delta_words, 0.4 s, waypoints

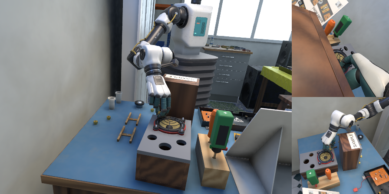R 76 321 675, -1 100 0, 35 0 -94, 17, tips 12 31 124, 25 61 125, 6 64 125, -10 43 56, -22 42 51. Base. Camera 456, 2 36 93, 100 -7 0

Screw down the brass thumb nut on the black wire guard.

R left 2 down 1 near 2 ccw 40 open 1t500500500i500500500m500500500r500500500l500500500 B500500500
